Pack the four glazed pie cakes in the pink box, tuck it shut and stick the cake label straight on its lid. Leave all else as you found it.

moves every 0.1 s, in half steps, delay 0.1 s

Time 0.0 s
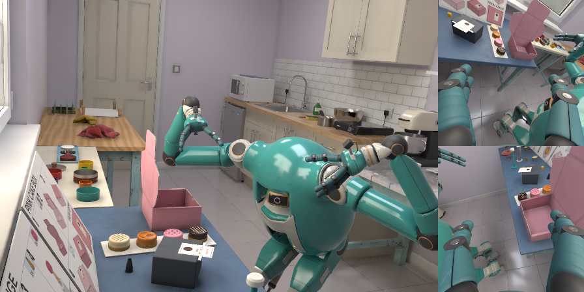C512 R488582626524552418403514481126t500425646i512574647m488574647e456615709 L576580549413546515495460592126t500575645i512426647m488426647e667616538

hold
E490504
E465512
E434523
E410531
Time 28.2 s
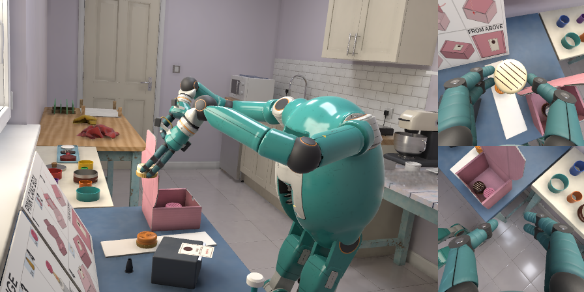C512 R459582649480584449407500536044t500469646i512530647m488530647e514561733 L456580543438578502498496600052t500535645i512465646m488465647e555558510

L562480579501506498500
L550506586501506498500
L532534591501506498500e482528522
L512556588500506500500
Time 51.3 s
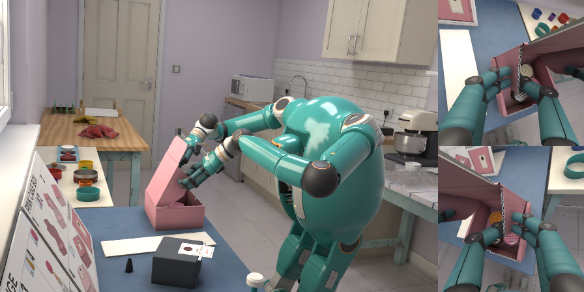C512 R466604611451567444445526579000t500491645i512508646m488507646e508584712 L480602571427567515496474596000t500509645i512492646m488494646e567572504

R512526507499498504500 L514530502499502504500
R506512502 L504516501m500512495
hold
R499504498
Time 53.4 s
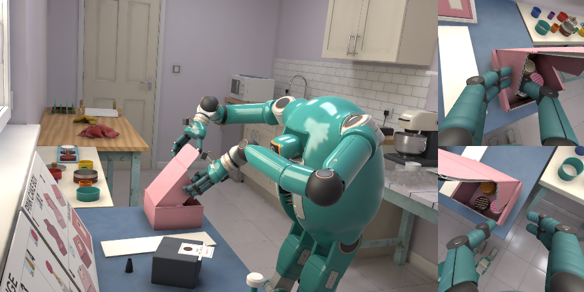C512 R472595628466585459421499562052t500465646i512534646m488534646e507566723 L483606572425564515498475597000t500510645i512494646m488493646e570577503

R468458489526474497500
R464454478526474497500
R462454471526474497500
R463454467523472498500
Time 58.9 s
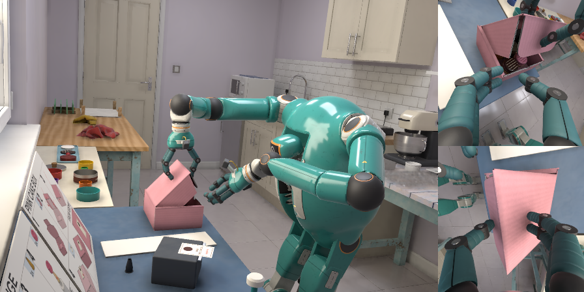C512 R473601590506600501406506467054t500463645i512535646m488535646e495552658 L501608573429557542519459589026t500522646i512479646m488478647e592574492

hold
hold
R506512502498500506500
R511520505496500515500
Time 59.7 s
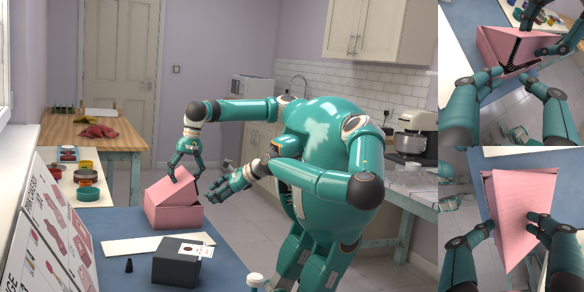C512 R477606591487599495406486467053t500464645i512533646m488534646e493556666 L501608573429557542519459589026t500522646i512479646m488479647e592574492

R515536506491500527500t500505499i500497500
R511534505491500525500m500498500
R507528504492500521500t500503500i500498500
R506522502494500515500
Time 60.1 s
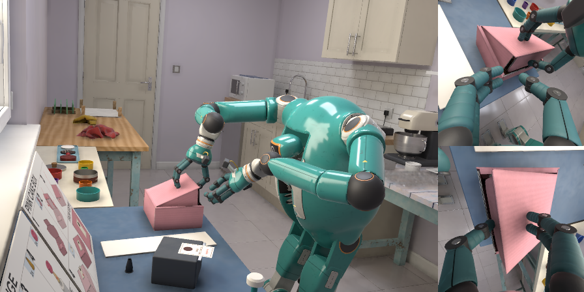C512 R480612592468594489411466469053t500464645i512534647m488534646e493559672 L501608573429557542519459589026t500522646i512479646m488479647e592573492

R502514501496500507500m500498500
hold
Rt500505499i500496499
Rt500506499m500497499
Rt500504500i500497500m500497500 L501502496
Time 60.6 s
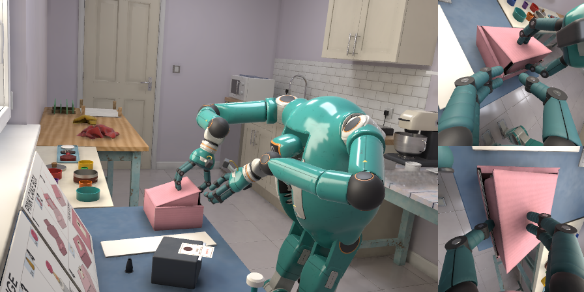C512 R480614592463592486413461470054t500464645i512534646m488534646e493561674 L501608573429557542519459589026t500522646i512479646m488479647e592573492

R504502501504500493500t500501500i500499500m500499500 L503502480502496501500
R510502503507500483500t500499500i500501500m500501500 L509502459505492503500
R512506503509500475500t500497500i500502500m500502500 L514502433509488506500
R514508504512500470500t500495500i500503500m500503500 L518502416509484506500
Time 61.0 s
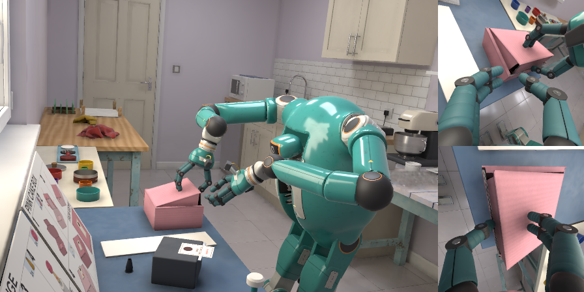C512 R482615592470595489410468469056t500464646i512536647m488537647e493561673 L503608566427555541516456588026t500522646i512479646m488479647e596573491

R512512503512500470500t500495500i500503500m500503500 L519502406511480507500e581470484
R506516502509500473500i500503500m500503500 L519502404512480507500e579470490
R502520501508500479500 L519502404510480509500e580482496
R500518500506500487500 L519502404510480509500e578496504
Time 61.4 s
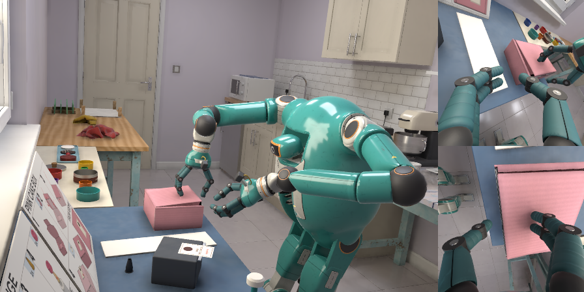C512 R484618593490599496406490467066t500458646i512542647m488542647e494562670 L506608546419548534506450586026t500522646i512479646m488479647e614567487

R500520500502500492500 L521504404512480507500e572504509
L520502402512480507500e567508512
R501484502 L520504402510478509500e559508512
R498456506501502498500i500499500 L518502403510478509500e549502511
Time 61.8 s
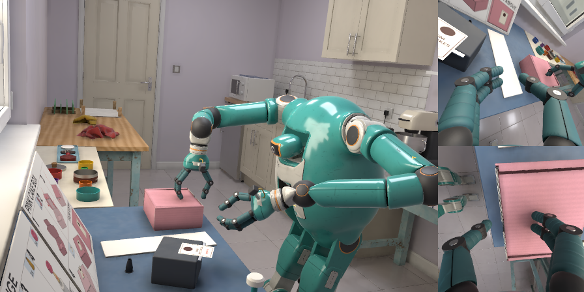C512 R485619593495600497406494467067t500458646i512542646m488542646e494563669 L510608525412540525497442582026t500522646i512479646m488479647e629566488

R487442517494514500500m500499500 L518502403511480507500
R479446534487526501500 L519498406510480509500
R480474544485532500500 L517506420511482507500
R478482544485532502500 L511502435509484506500
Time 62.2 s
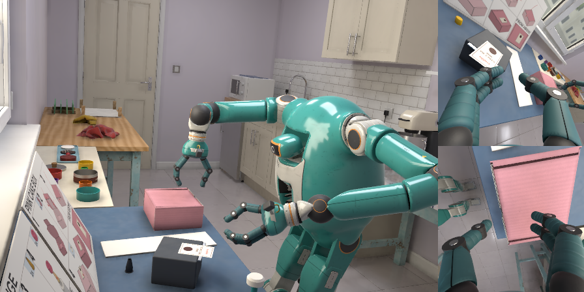C512 R482609598494600492402493480067t500458646i512542646m488542646e493559675 L514608504407533514489436576026t500522646i512479646m488479647e638564490

R476488543485532500500 L509500453505488503500
R476488543485534500500 L506504469504494501500
R476488543485534502500 L502502484
R476488543485532502500e508496562 L501500496500498500500
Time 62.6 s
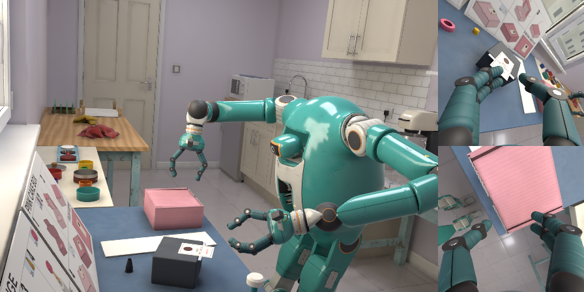C512 R477606608489598483401490506067t500458646i512542646m488542646e494559689 L516608495405531509485432572026t500522646i512479646m488479647e641564491

R478488544485532502500
R478488542485532500500
R478486542485532500500
R478488544485532502500
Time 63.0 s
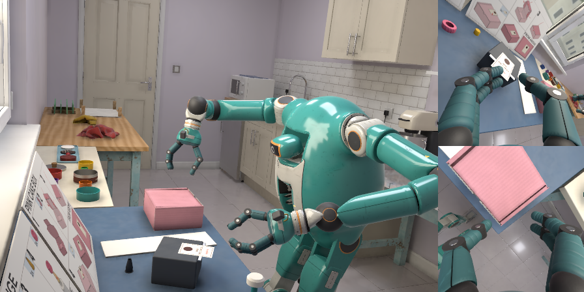C512 R472603617483595475405491531067t500458646i512542646m488542646e496559702 L516608494405531509485432572026t500522646i512479646m488479647e641564491

R478488542485534502500
R477488541485534502500
R477488541485532502500
R478490542485530502500
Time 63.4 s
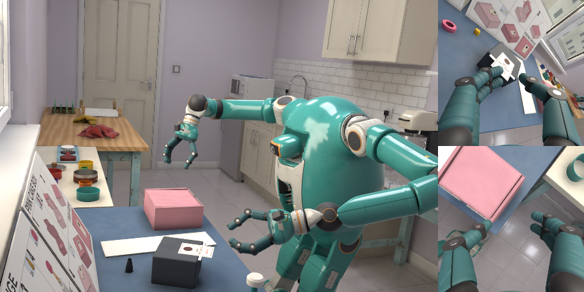C512 R467600626474592470416494554067t500458646i512542646m488542646e500559713 L516608494405531509485432572026t500522646i512479646m488479647e641564491

R482490537487528501500
R486492527490522499500
R489496518494514500500
R493498512496510501500
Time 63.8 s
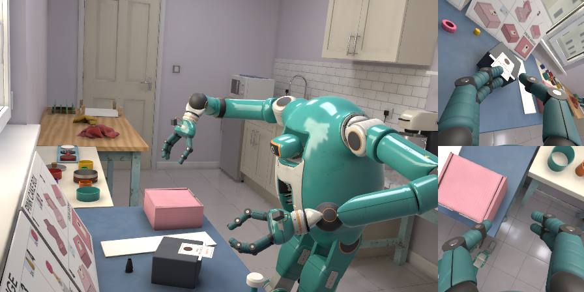C512 R463598633468589467428499569067t500458646i512542646m488542646e505558721 L516608495405531509485432572026t500522646i512479646m488479647e641564491

R496498507
hold
R500500500
hold
Rt500504500i500496500m500496500 L498502499502500501500t500497500i500503500m500503500
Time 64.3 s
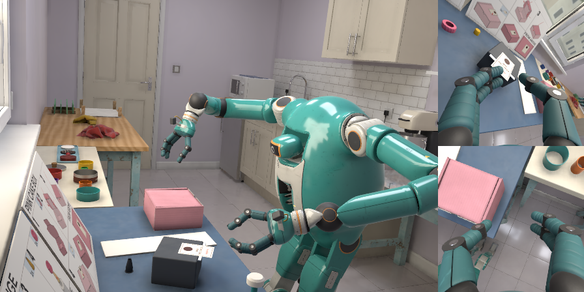C512 R462597634467588467430500571067t500458646i512542646m488542646e506558723 L516608494405531509485432572026t500522646i512479646m488479647e641564491

Rt500512500i500488500m500488500 L496506501508498500500t500495499i500503500m500504499
Rt500508500i500492500m500492500 L496510501517494498500t500498500m500503500
Ri500496500m500496500 L494516498526492497500t500495499i500504499m500505499
Rt500503500i500497500m500497500 L492520498534490497500t500501500i500501500m500501500
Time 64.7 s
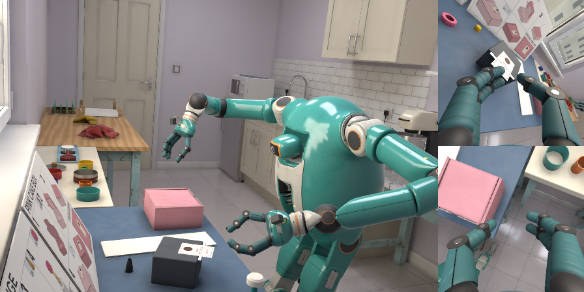C512 R462597634467588467430500571050t500467646i512533647m488533647e506558723 L515610495405531509482426565019t500518645i512482646m488482647e641565491

Rt500504499 L490520499536490497500i500499500m500499500
Rt500511498i500492499m500492499 L489520501536490497500
Rt500502500i500499500m500498500 L492520500536488497500m500499500
Rt500507499i500494499m500494499 L492522500536488497500
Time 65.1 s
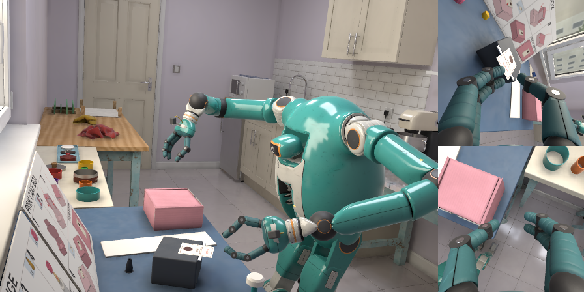C512 R462597634467588467430500571038t500474644i512529646m488528646e506558723 L513614495405530510476412542020t500519645i512482646m488482647e637567490

Rt500496501i500501500m500501500 L492522500536490495500
L490520499536490495500
Ri500502501 L486520498534490497500
L482518499528492497500
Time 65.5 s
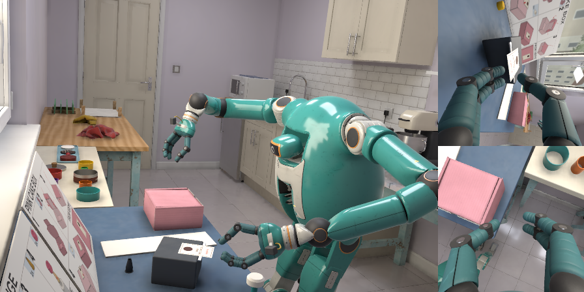C512 R462597634467588467430500571040t500471645i512528646m488528646e506558723 L511619495405530511471405514020t500519645i512482646m488482646e634568490

L472510503517496498500
L466504503506498500500
L476500504
hold
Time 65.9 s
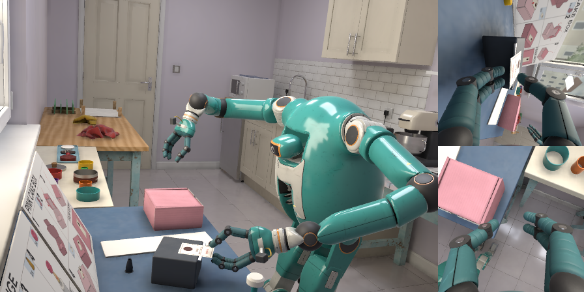C512 R462597634467588467430500571042t500470645i512529647m488529646e506558723 L505621495405530511470405503020t500519645i512482646m488482646e628570489

L500500500
hold
Lt500497500i500504500m500504500
L498502499t500496500m500505500
L496502499t500496500i500504500
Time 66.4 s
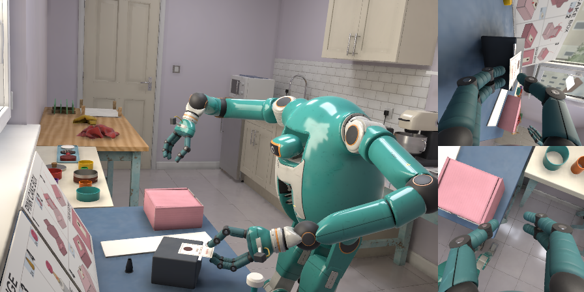C512 R462597634467588467430500571042t500470645i512529647m488529646e506558723 L504621495405530511470405503017t500518645i512483646m488484647e627571489

Lt500496500i500505500m500505500
Lt500496500m500505500
Lt500496500i500505500m500505500
Lt500496500i500505500m500505500
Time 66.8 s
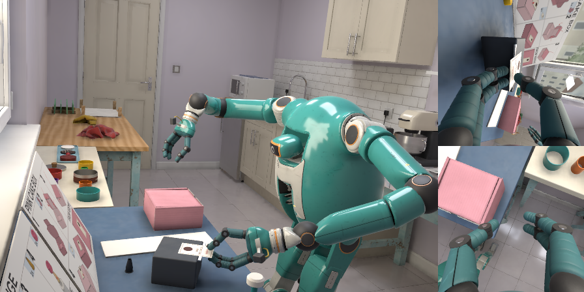C512 R462597634467588467430500571042t500470645i512529647m488529646e506558723 L504621495405530511470405503008t500514645i512488646m488489647e627571489

Lt500496500i500505500m500505500
Lt500496500i500505500m500504500
Lt500496500i500504500m500503500
R499500498 L498498499t500499499i500501499
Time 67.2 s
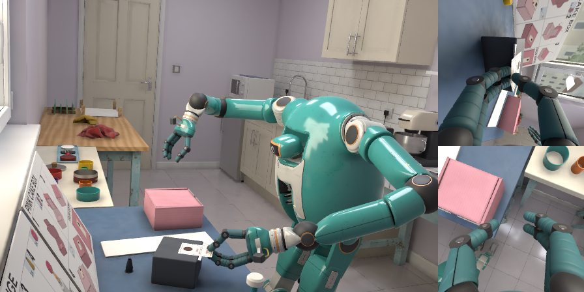C512 R462597634467588467430500571042t500470645i512529647m488529646e506558723 L504621495405530511470405503000t500509645i512493647m488494647e627571489

R491502487500506494500 L498488501t500498499i500501499m500502499
R480506474500512485500 L498478501
R471510463499518479500 L502462501t500497499i500503499m500503498
R464510455500520477500e468502434 L508448502m500503499
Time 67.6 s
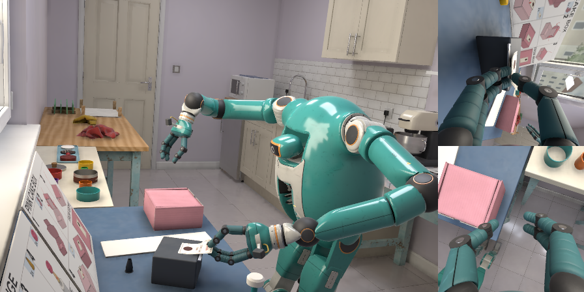C512 R459598631471590469434505575042t500470645i512529647m488529646e503559719 L503617495405530511470405503000t500509645i512493646m488494647e627570489

R463508453500522475500 L503440521501502496500
R463508453498522475500 L492444545503504490500e510506503
R466512449498522475500 L473462571502504486500e488546507
R467512446500520475500 L458480588500504484500e460570512
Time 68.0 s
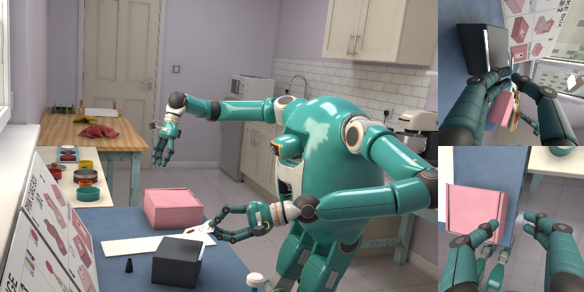C512 R452601621484595472450517585042t500470645i512529647m488529646e497560703 L503606502407535513465406503000t500509645i512494646m488495647e630568489

R477512432503518474500 L450484594501504482500e435566512
R493510419503516474500 L451486599501504482500e418550511
R514516415504510478500 L453494599499504481500e408540513
R526510418504504485500 L455488600499502481500e398530516
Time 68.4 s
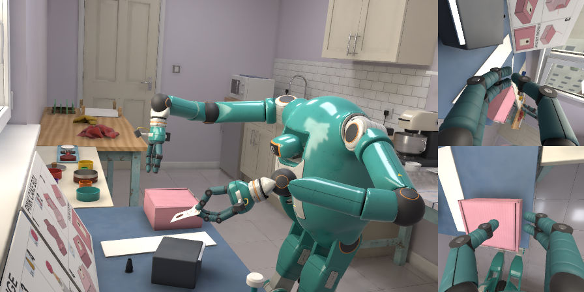C512 R449604605500597474465524591042t500470645i512529647m488529646e493559682 L493603523413547516453412504000t500509645i512494646m488495647e618581491

R526508433505502489500 L458488603499498481500e392528525
R522506450504500493500 L462490604499492481500e383528535
R511502474501500496500 L464490604499484481500e374526551
R504502493 L465492607499478481500e367520566
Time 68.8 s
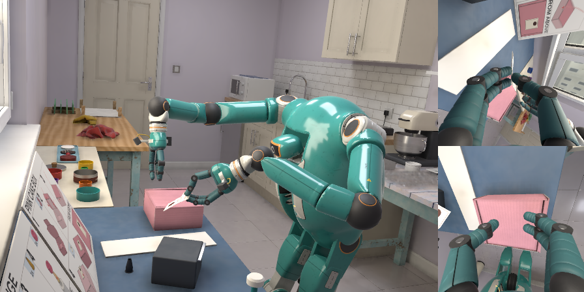C512 R454605592508597477468524591042t500470645i512529647m488529646e494558665 L485601545420559512441419503000t500509645i512494646m488495647e595588497

L465488609499474481500e364508582
L467494607499472479500
L467492607499474481500
L469496608499474481500e386456594
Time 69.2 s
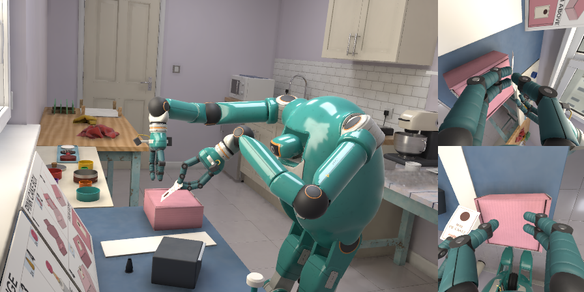C512 R454605592508597477468524592042t500470645i512529647m488529646e494558664 L478599568428570497431428491000t500509645i512494646m488495647e566590514

L469496608499474481500i500501500m500504498e392424587
L469498601501474482500e406414589
L475504586502478484500e431426581
L482506566501484488500e454440564
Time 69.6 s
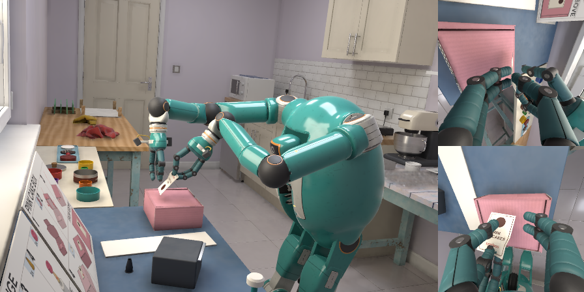C512 R454605592508597477468524592042t500470645i512529647m488529646e494558664 L471599590440579484425438478000t500509645i512493647m488495647e543577534

L491504535502492494500e478466536
hold
hold
L501500498501500498500
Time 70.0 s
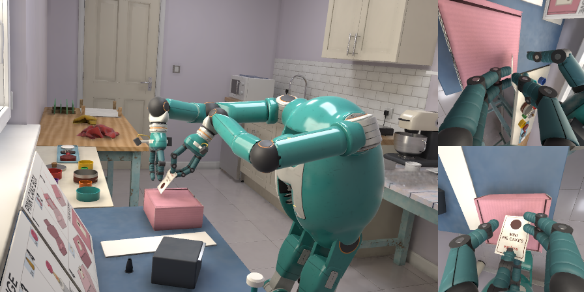C512 R454605592508597477468524592042t500470645i512529647m488529646e494558664 L470600596444581481424441473000t500509645i512493647m488495647e537569543

Li500503499m500502499
hold
Rt500504500i500495500m500497501
Rt500512500i500488500m500489501 L499506502492502498500e493482504
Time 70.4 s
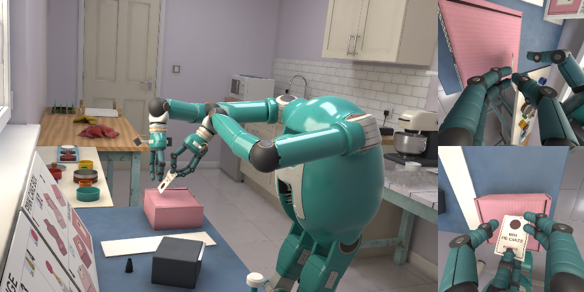C512 R454605592508597477468525592042t500470645i512529647m488529646e494558664 L470600596445581481423442473000t500509645i512494647m488495647e537569543

Rt500511500m500489500 L497512503483506493500e489466511
Rt500503499i500497499m500497499 L498516501483506493500e490470514
R500500500502500501500t500502500i500497500m500497500 L499518502488504497500e494482509
R506508500509500505500t500503499i500497499m500498499 L505526503e497490503
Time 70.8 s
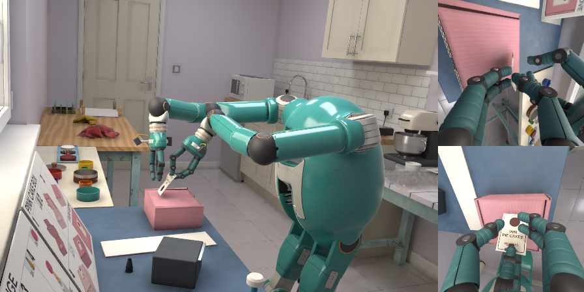C512 R454605592508597477468524592023t500480645i512519646m488520646e494558664 L469602597447581475421442481000t500509645i512494647m488495647e535564545

R510512501516500510500m500497500 L512528503
R516512500521500514500t500501500i500499500 L515526504
R520522501523502514500t500501500i500499500 L517530507
R520526501520502511500t500498501i500501501m500501501 L515528506499500502500
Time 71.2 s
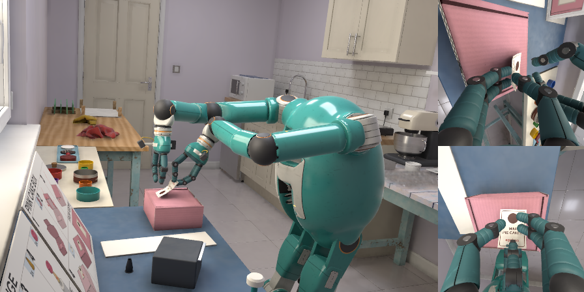C512 R457608592500599489467510594018t500482645i512517646m488518646e495558662 L472609597447581474420442482000t500509645i512494647m488495647e536564545

R518532503514500508500t500501500i500499500m500498500 L513528506
R517536505t500500501i500500501m500499500 L511528505499500504500
R513536506i500499500 L509526505499500504500
R509530506500500500500i500501500 L506516502
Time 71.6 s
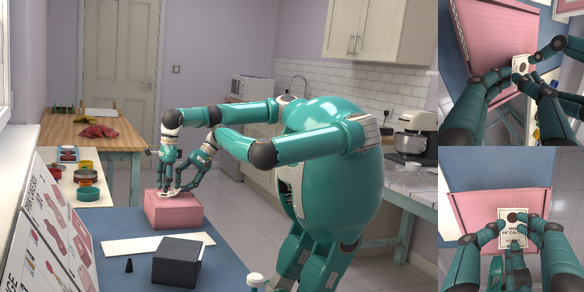C512 R461615593495600498467500594018t500482645i512517647m488517647e495560661 L475615599445579474422440483000t500509645i512494647m488495647e536568546

R503522503i500500499
R500518500 L501500498
R500520500t500499500
R500520500
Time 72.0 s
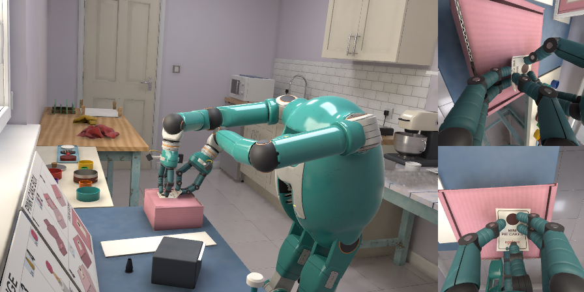C512 R461618593495600498467501594017t500483645i512517646m488517646e495563662 L475616599445579473422440483000t500509645i512493647m488495647e537569545

hold
Ri500500501
hold
Rt500501500i500499500
